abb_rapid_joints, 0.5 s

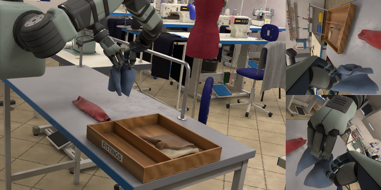R joints 124 -1 17 76 -34 -37 -58, 538 24 1004, 1 7 -100, -2 100 7, 6, tips 14 34 102, 17 50 104, 3 54 104, -11 51 102. L joints 146 9 24 122 -6 6 -88, 480 33 1015, 52 10 -85, -5 99 9, 0, tips 13 -35 103, 18 -48 105, 4 -47 105, -10 -43 103. Torso joints 748. Base. Camera -320 -1191 1354, 59 75 -30, 80 -59 9
T_ROB_R: MoveAbsJ [124.0,-0.6,16.8,75.6,-34.0,-36.6,-58.3], vmax, fine, tool0;
T_ROB_R: g_MoveTo 5.8;
T_ROB_R: Set_thumb [13.6,33.6,102.0];
T_ROB_R: Set_index [17.3,50.2,104.0];
T_ROB_R: Set_middle [3.2,53.9,104.4];
T_ROB_R: Set_ring [-10.5,51.3,102.5];
T_ROB_L: MoveAbsJ [145.6,8.6,24.4,121.8,-5.6,6.3,-88.5], vmax, fine, tool0;
T_ROB_L: g_MoveTo 0.0;
T_ROB_L: Set_thumb [13.4,-34.7,103.3];
T_ROB_L: Set_index [17.5,-47.5,104.9];
T_ROB_L: Set_middle [3.9,-47.0,104.8];
T_ROB_L: Set_ring [-10.4,-42.8,102.8];
Set_torso [748.4];
Set_base [0.0,0.0,0.0];

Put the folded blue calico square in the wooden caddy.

T_ROB_R: g_MoveTo 0.0;
T_ROB_R: Set_thumb [13.5,38.2,101.1];
T_ROB_R: Set_index [17.3,45.4,103.3];
T_ROB_R: Set_middle [3.2,48.9,104.3];
T_ROB_R: Set_ring [-10.5,47.4,102.5];
T_ROB_L: Set_thumb [13.4,-42.6,100.3];
T_ROB_L: Set_index [16.8,-42.3,102.8];
T_ROB_L: Set_middle [4.0,-44.5,103.6];
T_ROB_L: Set_ring [-10.3,-42.3,102.6];
